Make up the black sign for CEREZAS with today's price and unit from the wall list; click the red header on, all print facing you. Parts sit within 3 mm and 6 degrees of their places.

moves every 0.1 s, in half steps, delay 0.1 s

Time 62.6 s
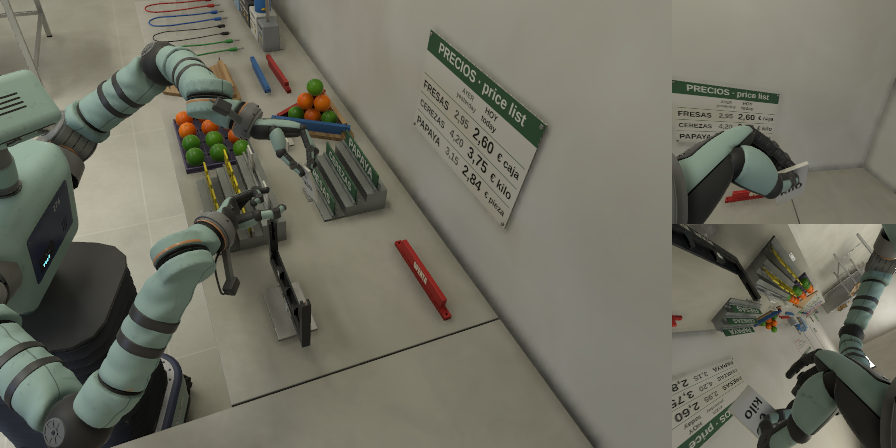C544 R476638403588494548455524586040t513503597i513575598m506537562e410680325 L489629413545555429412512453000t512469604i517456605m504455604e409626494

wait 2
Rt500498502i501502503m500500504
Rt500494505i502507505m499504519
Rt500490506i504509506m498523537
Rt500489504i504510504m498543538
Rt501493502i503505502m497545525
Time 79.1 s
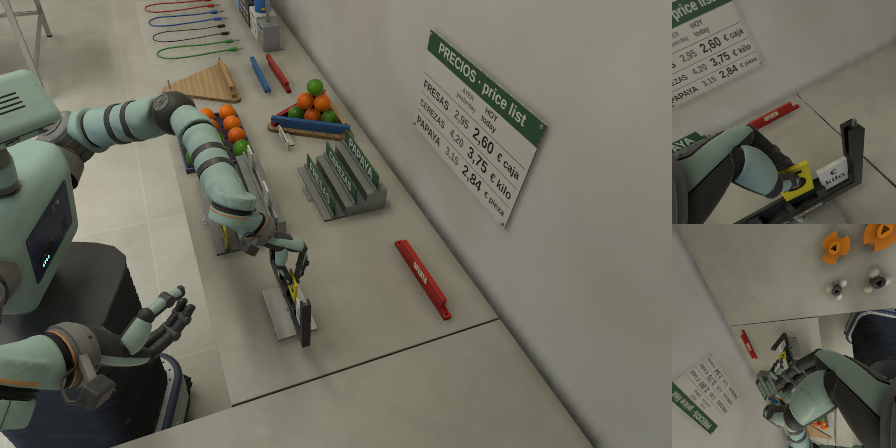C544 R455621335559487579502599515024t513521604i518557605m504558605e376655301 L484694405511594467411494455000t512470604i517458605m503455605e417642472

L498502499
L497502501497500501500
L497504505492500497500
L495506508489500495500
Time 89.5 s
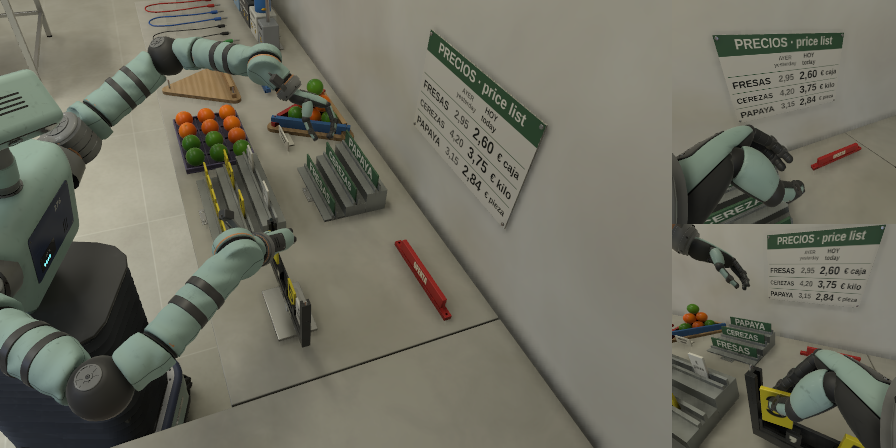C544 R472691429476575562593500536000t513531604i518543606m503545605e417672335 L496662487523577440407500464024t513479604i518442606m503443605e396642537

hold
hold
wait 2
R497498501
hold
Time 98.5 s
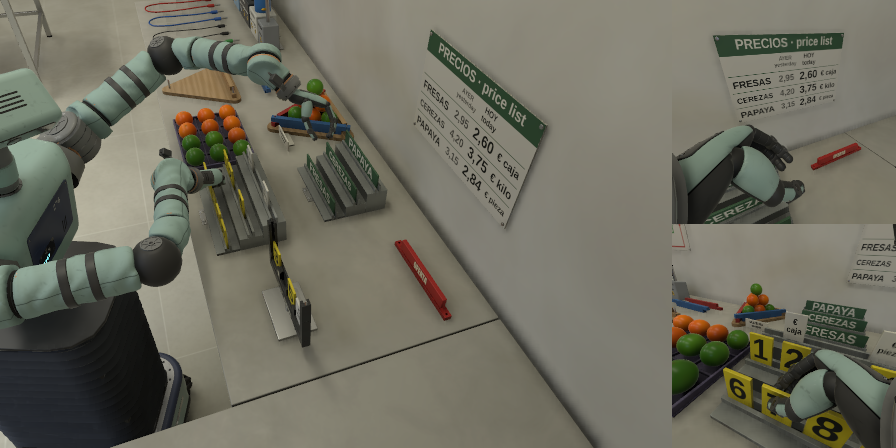C544 R421715503477578558593501536003t513530605i518545606m503545606e420673396 L496662487523577440407500464024t513479604i518442606m503443605e397642537

Rt500507497i500496498m501498498
Rt501513495i499494497m501496497
Rt501514495i499493497
R498492496i499492497m500495498
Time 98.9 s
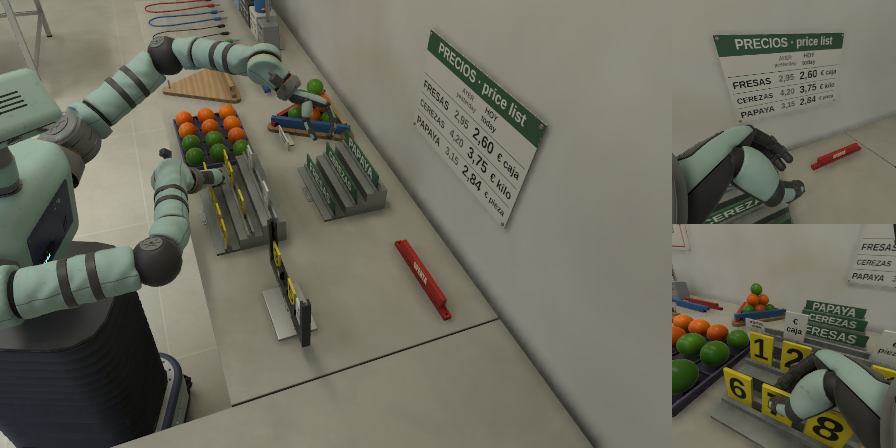C544 R421715503477579558593501536001t513532604i517545605m504545605e420673396 L496662487523577440407500464024t513479604i518442606m503443605e397642537

R498470496
R498444496
R501422491
R506408480
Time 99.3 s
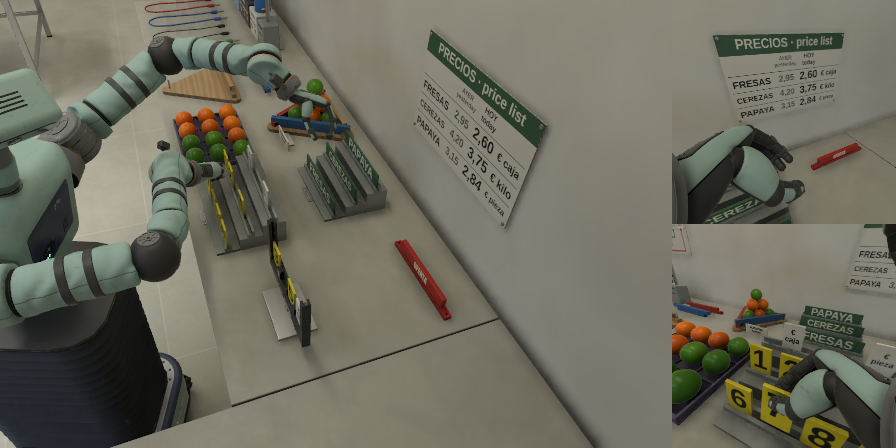C544 R421707503477578558593501536000t513532604i517545605m503545605e420669396 L496662487523577440407500464024t513479604i518442606m503443605e397642537

R511416457
R519434434
R525456414500500500500
R526474400
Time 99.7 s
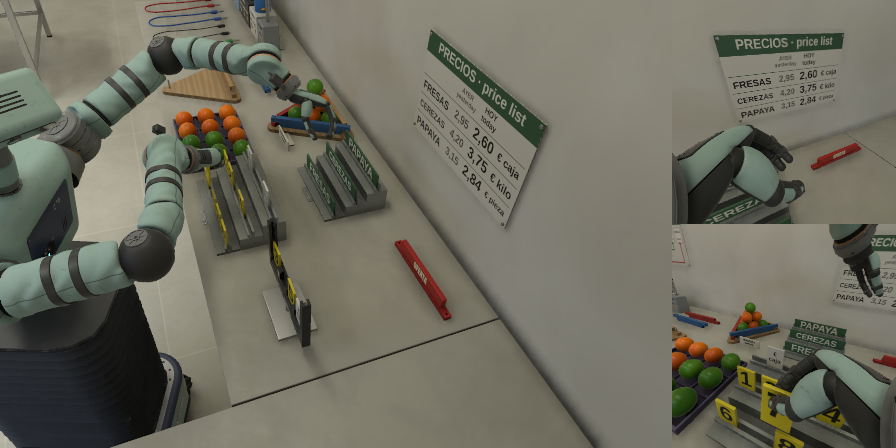C544 R426690489478578558593500536000t513532604i517545605m503545605e423657381 L496662487523577440407500464024t513479604i518442606m503443605e397642537

R528484394e508508398
R531490394
R534496396
R536498397
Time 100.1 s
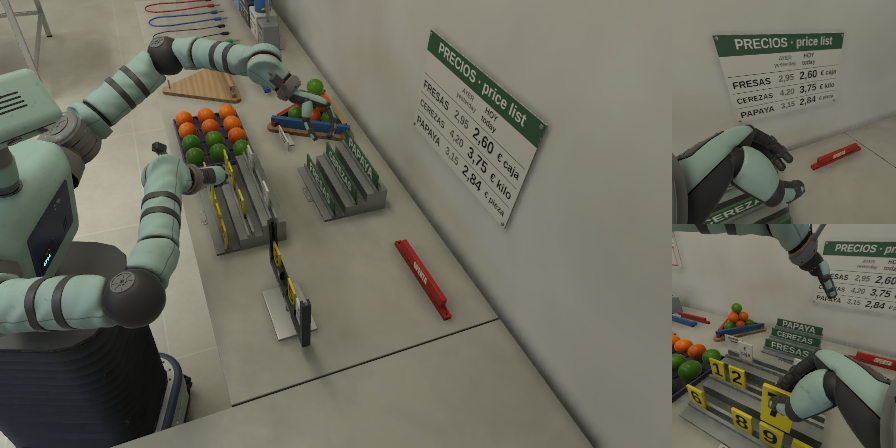C544 R432688470478578558593500536000t513532604i517545605m503545605e423658364 L496662487523577440407500464024t513479604i518442606m503443605e397642537

R538498396e480520402
R543498397e474524407
R550502401
R554502406
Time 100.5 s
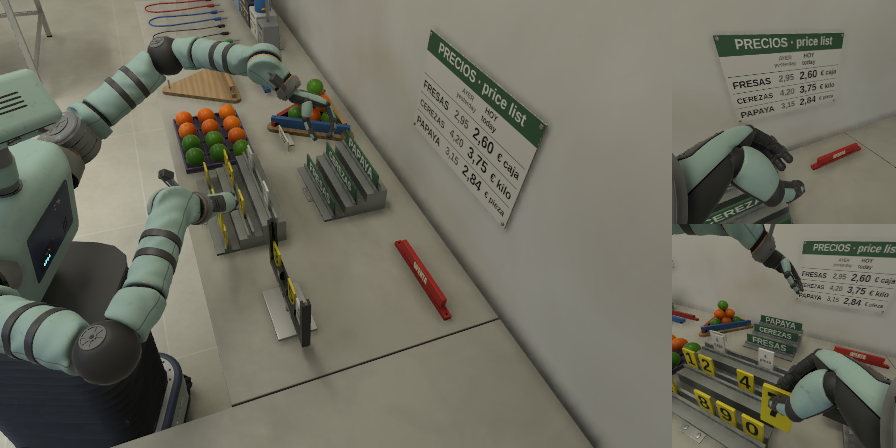C544 R443688445477578558593500536000t513532604i517545605m503545605e417662338 L496662487523577440407500464024t513479604i518442606m503443605e396642537

R562502411
R569502419
R578504427
R582506436
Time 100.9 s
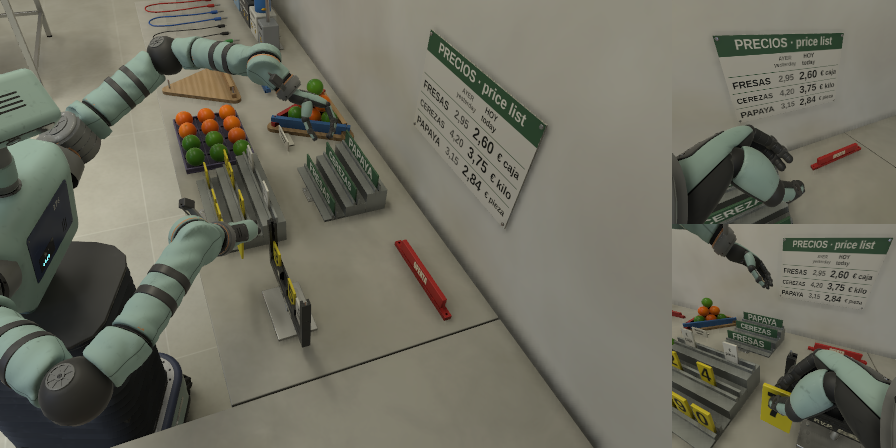C544 R456689429477578558593501536000t513532604i517545605m503545605e412664329 L495662487523577440407500464024t513479604i518442606m503443605e397642537

R580506449
R573504461
R553502473
R535500482499502497500
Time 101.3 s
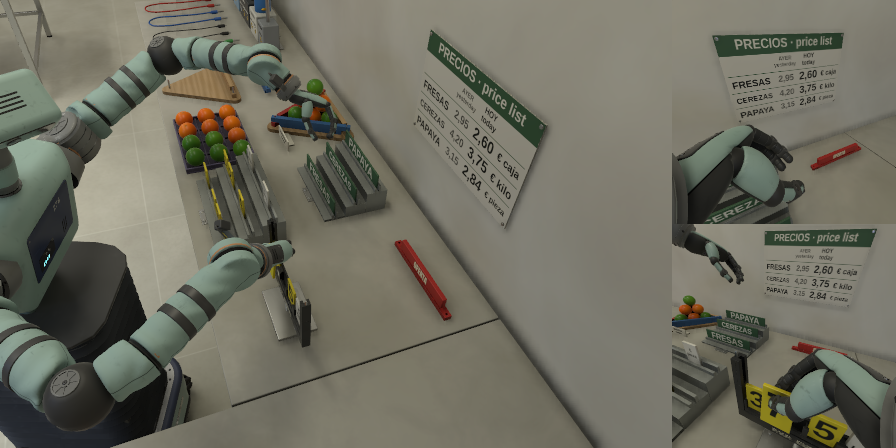C544 R475691418477578558593501536000t513532604i517545605m503545605e413667329 L496662487523577440407500464024t513479604i518442606m503443605e396642537

R517498492
hold
hold
hold
hold
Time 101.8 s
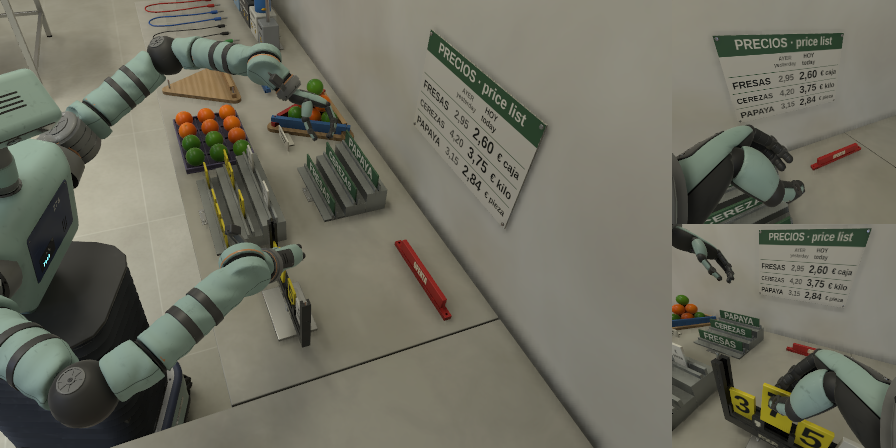C544 R477691417478579558594500535000t513532604i517545605m503545605e414668330 L495662487523577440407500464024t513479604i518442606m503443605e396642537

hold
R497498501
hold
hold
R496496500
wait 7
R499498502497500493500
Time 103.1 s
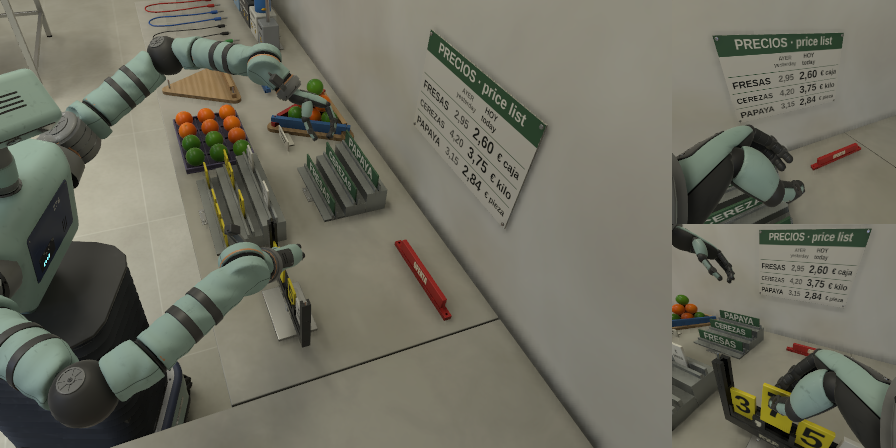C544 R477691417478579558594500535000t513532604i517545605m503545605e414668330 L496662487523577440407500464024t513479604i518442606m503443605e396642537

R500500504489498484500
R500502504487498480500
R500504504491500487500
R499506502
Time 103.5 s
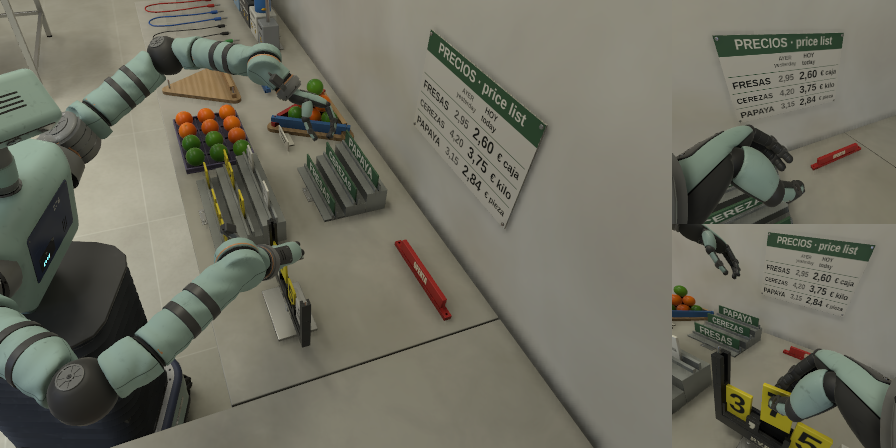C544 R478692417486584552593493536000t513532604i517545605m503545605e414666330 L496662487523577440407500464024t513479604i518442606m503443605e396642537

R502506501
R503504502
R501502503
R496502502
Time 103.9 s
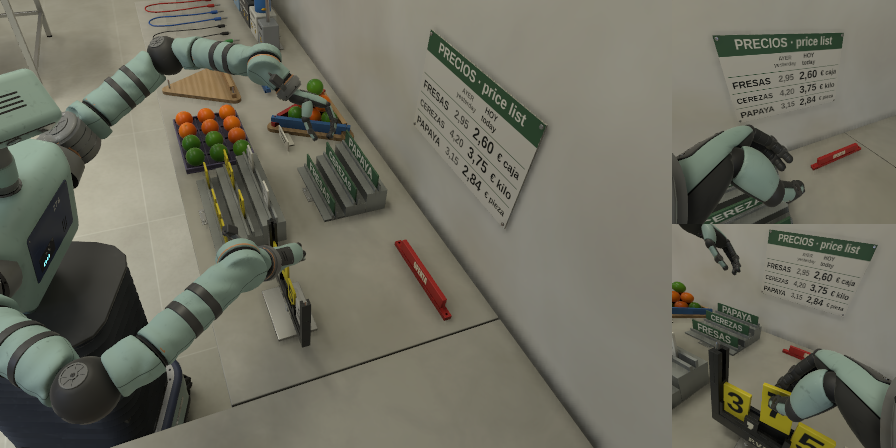C544 R479694418487585551593492536000t513532604i517545605m503544605e414667331 L496662487523577440407500464024t513479604i518442606m503443605e396642537

R494502501
R496502500502500501500
R498504496508500503500
R500506493512500503500
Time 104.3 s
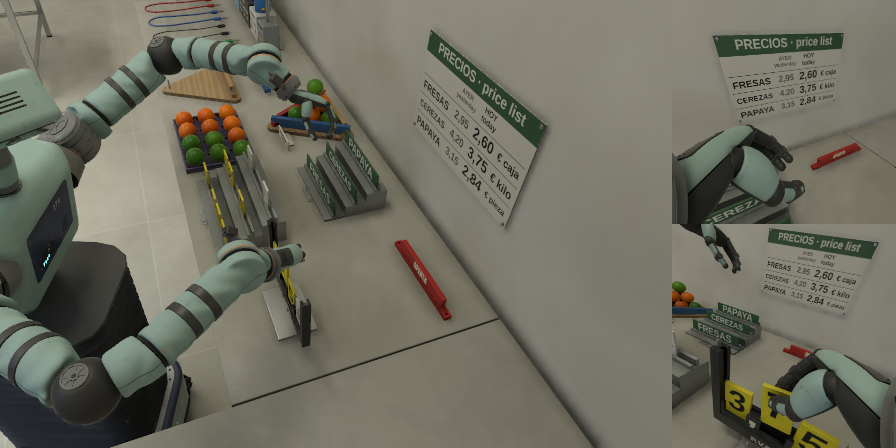C544 R478695418486584553593493536000t513532604i517545605m503544605e414668331 L495662487523577440407500464024t513479604i518442606m503443605e396642537

R499508490511500505500
R498508492509500504500
R499506494506500502500
R498508496
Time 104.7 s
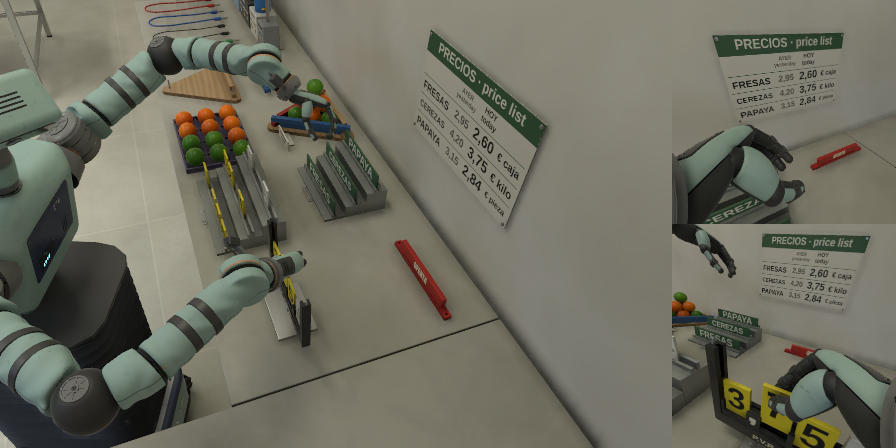C544 R479697417484579559593492536000t513532604i517545605m503544605e413672329 L496662487523577440407500464024t513479604i518442606m503443605e396642537

R497508498
R497508501
R497508501
R498508499
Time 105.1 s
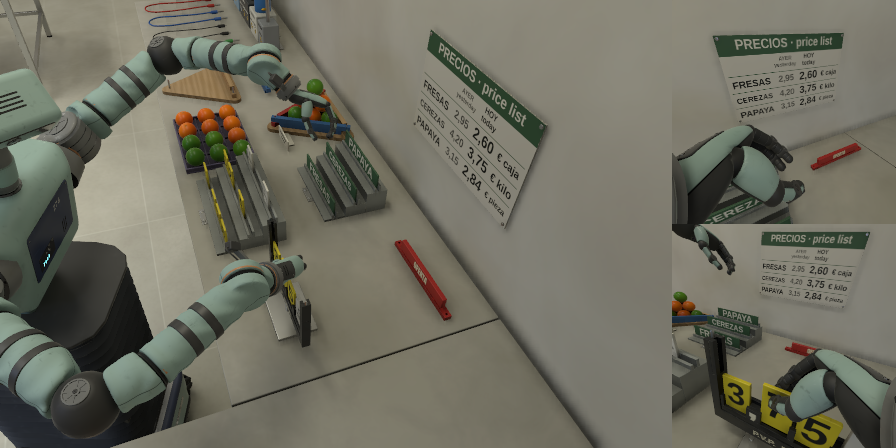C544 R479700417484579559593493536000t513532604i517545605m503544605e413673329 L496662487523577440407500464024t513479604i518442606m503443605e396642537

R498508499
R496508500
R496506500
hold
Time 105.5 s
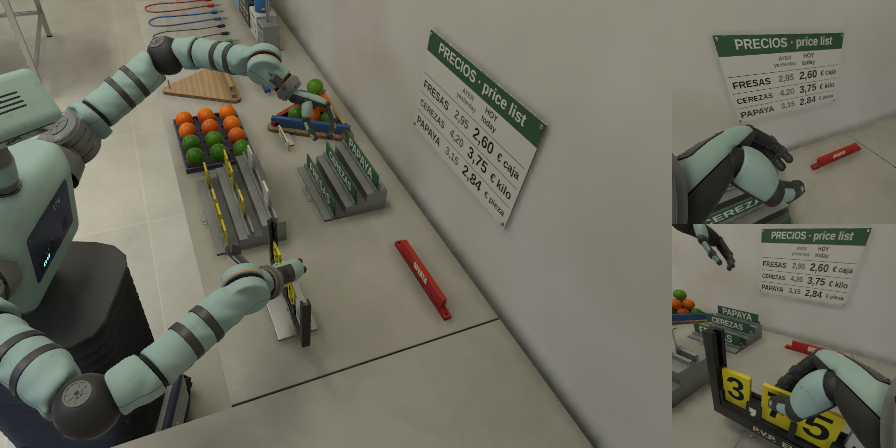C544 R479702417484579559593492536000t513532604i517545605m503544605e413675328 L496662487523577440407500464024t513479604i518442606m503443605e396642537

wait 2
R497498501t500506498i500496498m500497498
R497496501t500501500i500499500m500499500
Rt500499500i500501500m500501500
Rt500498500i500502500m500502500
R497496501t500498500i500502500m500503500
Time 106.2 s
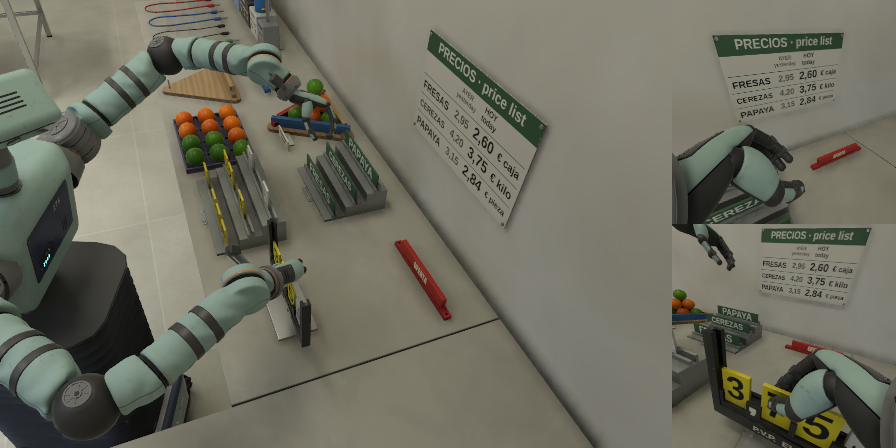C544 R479702417484579559593493536003t513530604i517546606m503545606e413675328 L496662487523577440407500464024t513479604i518442606m503443605e397642537

R497494501t500498500i500503500m500503500
R498490499t500492500i500509500m500510500
R498484499t500492500i500510500m500510500 L496498502
R496468500 L497512515
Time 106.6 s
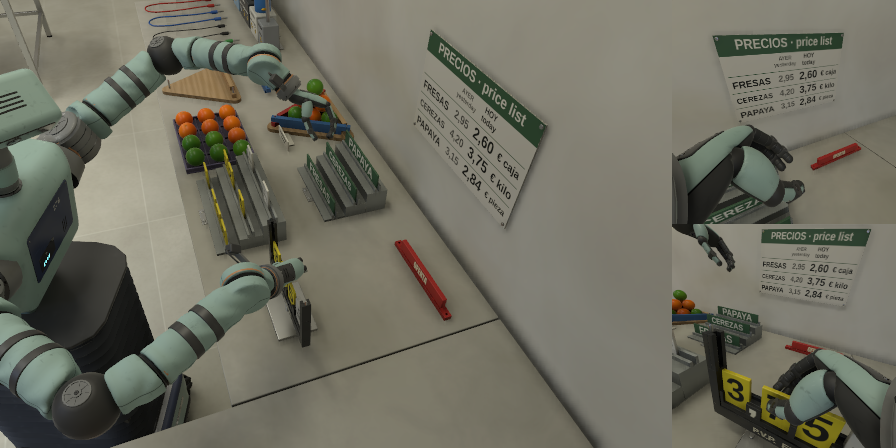C544 R479701417484579559593493536013t513526604i517551605m503551605e413674329 L496662487523577440407500464024t513479604i518442606m503443605e396642537

R496450500 L497532531502500501500
R496430495502504501500 L492550549503500502500
R495418490503508502500i501500500 L489562562506500502500
R489422476505508503500 L494564572506500502500
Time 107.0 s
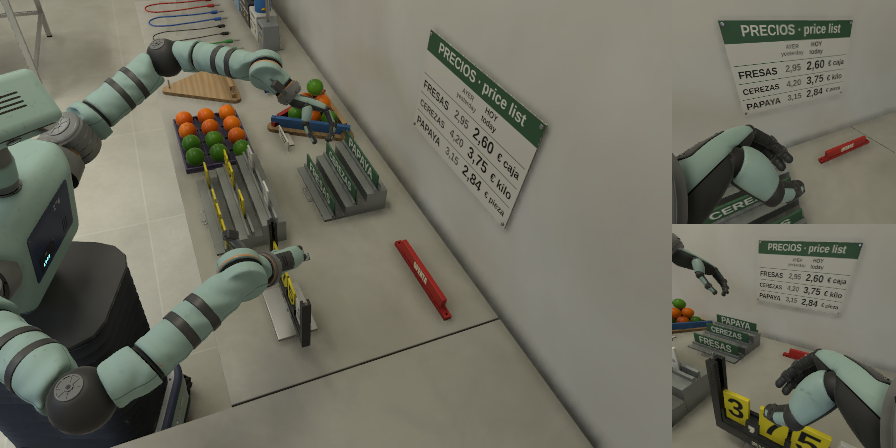C544 R478687416485578561594493533024t513521604i517557605m503557606e412667328 L495673497522579442407500464024t513479604i518442606m503443605e393647542

R484436459504508505500 L505558577505500503500
R478458434504510505500 L517550580506500502500
R474476414505512503500 L527544579504500500500
R474492404504510505500 L532544576504500500500
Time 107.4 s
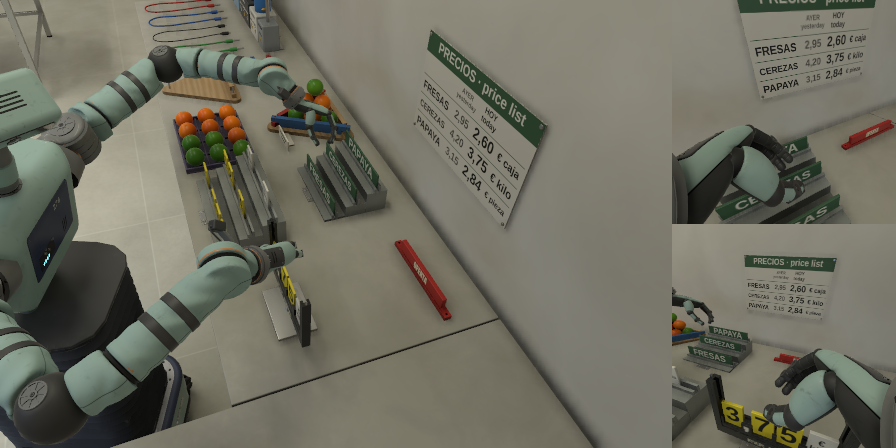C544 R475678405487576564596495526024t513521604i518557605m503557606e407663322 L497684513521581445407500464024t513479604i518442606m503443605e393652544

R474498400504510505500 L535546570506500502500
R474494400506512506500 L530552557506500502500
R476488404506512506500 L521554537504500500500
R479482415504510505500 L511544519
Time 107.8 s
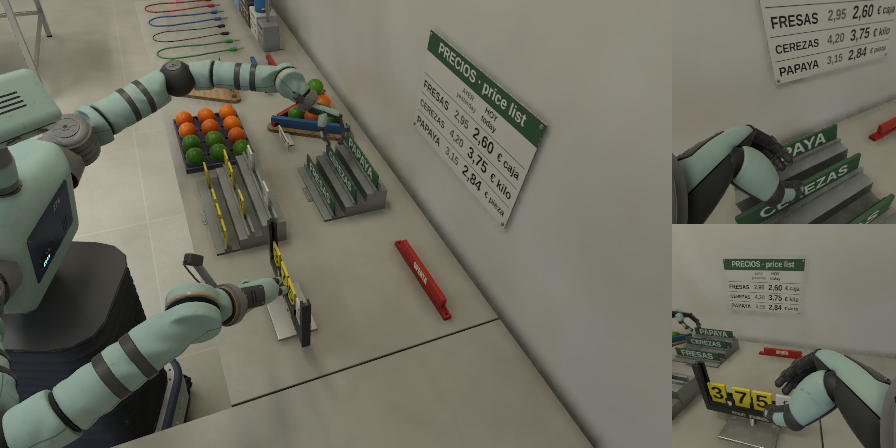C544 R470676384490573568599497517024t513521604i518557605m503557606e394663309 L505696527519583447406499465024t513479604i518442606m503443605e399660542

R481476430502508504500 L503532509503498499500
R488478449503506502500 L499516502
R491484466
R495490482
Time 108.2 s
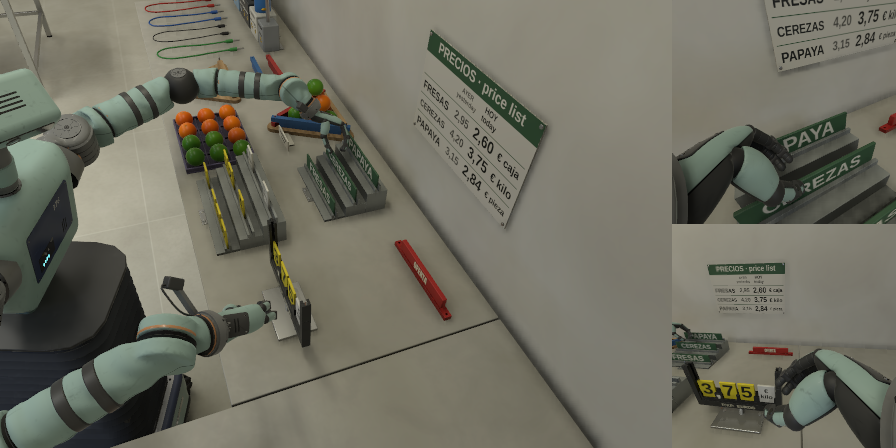C544 R467672370493571570599499511024t513521604i518557605m503557606e384661303 L506702529520583448407500464024t513479604i518442606m503443605e401664540

R498496496499500502500
R497498501 L497496501
hold
hold
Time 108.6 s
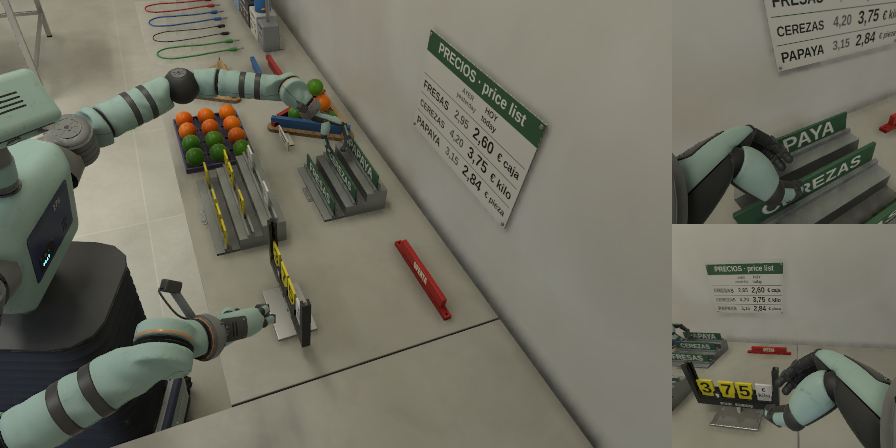C544 R467672369492571570599500511024t513521604i518557605m503557606e383660303 L506702529520583448407500464024t513479604i518442606m503443605e401664540

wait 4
L502508489t500496500i500506499m500504500
L506520475499500502500
L508526469t500496500i500506500m500504500
L508526469t500496500i500504500m500504500
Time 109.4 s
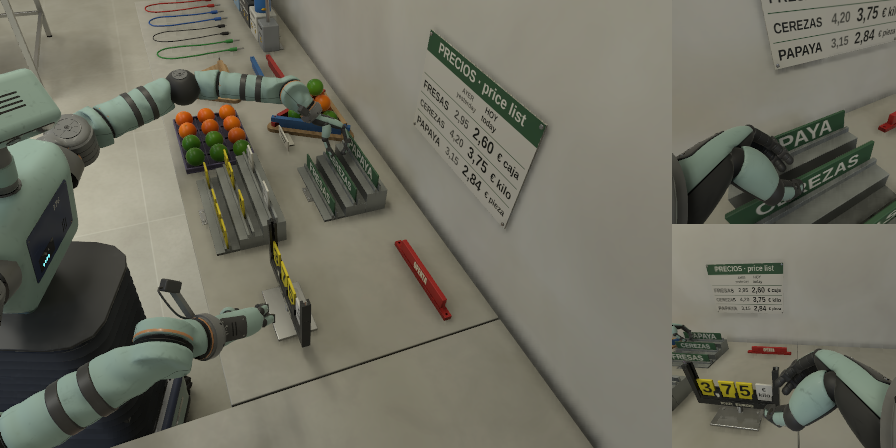C544 R467672369492571570599500511024t513521604i518557605m503557606e383660303 L507705526519583448407499464017t513476604i518447605m503446605e403666539

L506522475i500504500m500504500
L504516483t499497500i500505500m500504500
L498508492t499496500i500504500m500505500
L498504496i500504500m500505500
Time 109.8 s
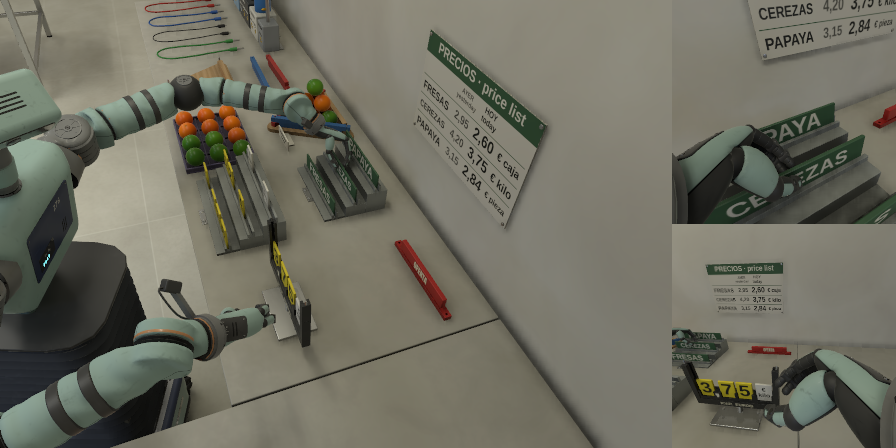C544 R467672369492571570599500511024t513521604i518557605m503557606e383660303 L509710522519583448407499464010t513473604i518451605m503450605e405668537

Lt500496500i500505500m500505500
Lt500496500i500505500m500505500
Lt500499500i500502500m501500500
Lt501492497i499504497m500502498
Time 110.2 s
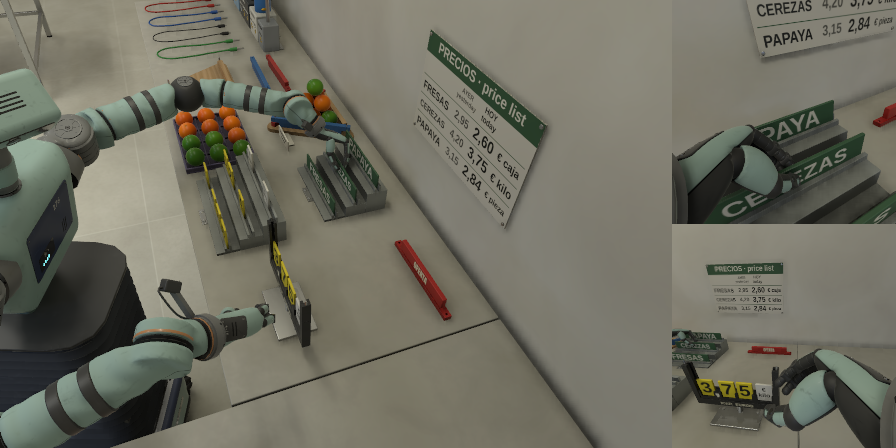C544 R467672369492571570599500511024t513521604i518557605m503557606e383660303 L509711521519583448407499464003t512470605i518455606m503455605e405668537

Lt502484493i499509495m501504497
L497494498t503480491i499511494m500506497
L497470498t502482492
L493444496i498512495m500506497
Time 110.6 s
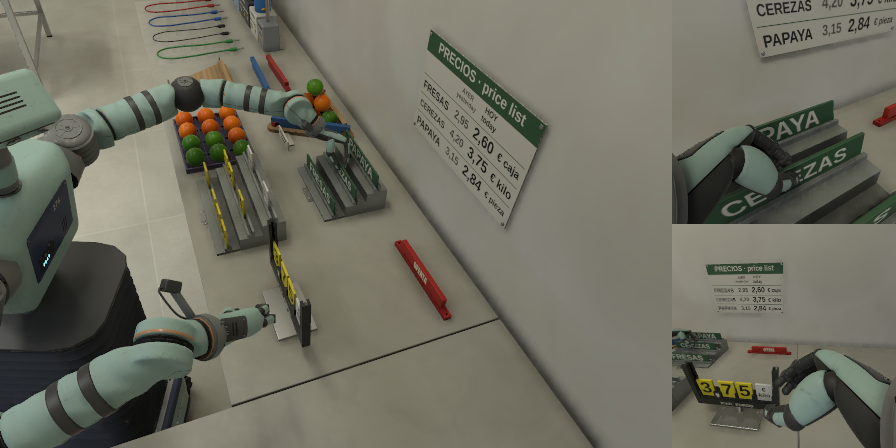C544 R467672369492571570599500511024t513521604i518557605m503557606e383660303 L509711521519583448407499464000t513468604i518456605m504455605e405668537

L489430476t502483493
L484424454
L476430430i501514494e496448495
L473442413
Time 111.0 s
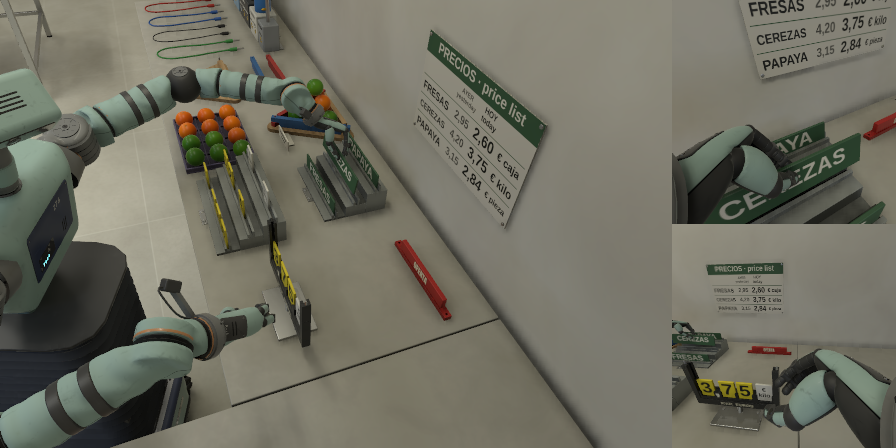C544 R467672369492571570599500511024t513521604i518557605m503557606e383660303 L507696514519583448407499464000t512467603i515455605m503456604e402657538

L472454403
L470462399500502500500i497512494
L469466397
L469470397
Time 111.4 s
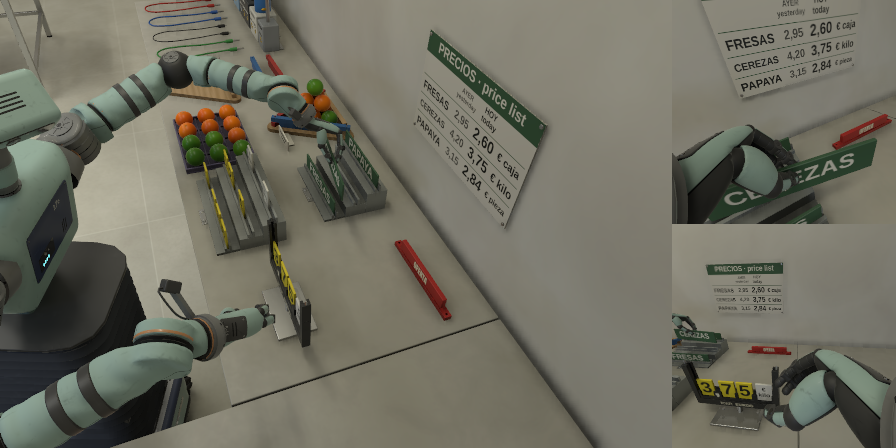C544 R467672369492571570599500511024t513521604i518557605m503557606e383660303 L502688496519584448407500465000t513468604i520457605m503454605e401650536

L469476397
L469476397
L469478397
L469480397e521470449
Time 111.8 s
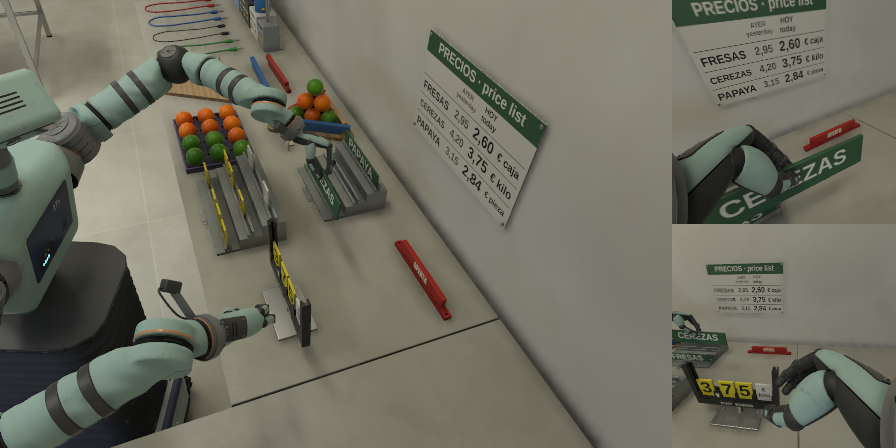C544 R467672369492571570599500511024t513521604i518557605m503557606e383660303 L495682470519583448406500465000t512468604i515456605m503455604e405643528

L469478397e522470443
L469476397
L469476397
L468478398
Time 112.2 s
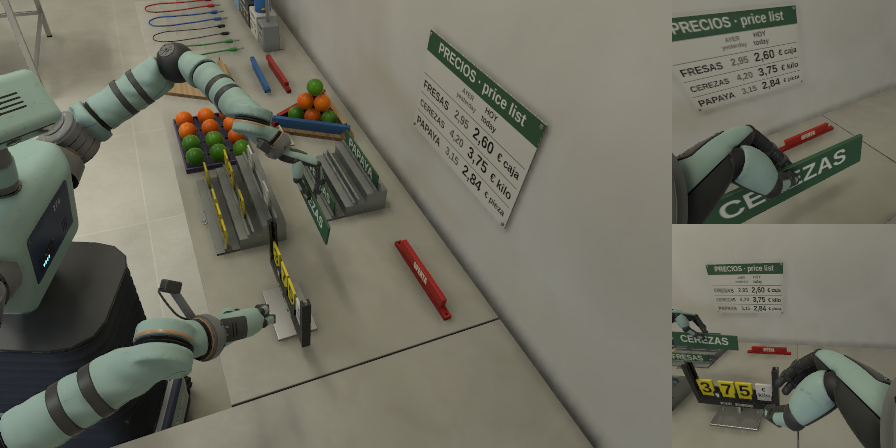C544 R467672369492571570599500511024t513521604i518557605m503557606e383660303 L490678449519583448406500465000t512468604i515456605m503455604e408637519

L468476398
L470476399500500500500
L473476409
L476478423
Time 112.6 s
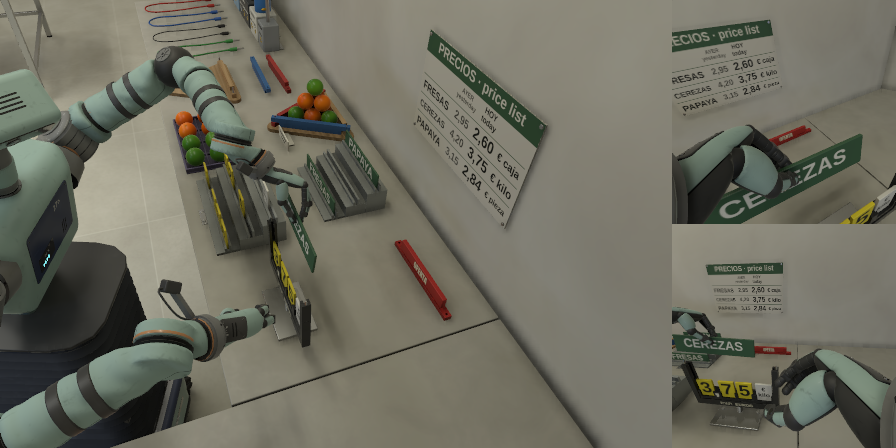C544 R467672369492571570599500511024t513521604i518557605m503557606e383660303 L484674426519584449406499465000t512468604i515456605m503455604e411633503

L480482442
L486486462
L491490485t502483493i502513494
hold
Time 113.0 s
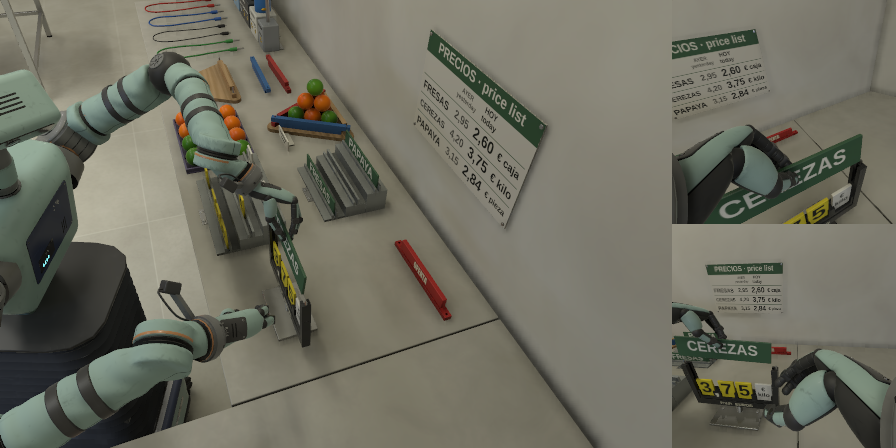C544 R467672368492571570599500511024t513521604i518557605m503557606e383660303 L480670412519584449406500465000t512468604i515456605m503455604e412630492

L498498503
Li497510496
Li496508497
hold
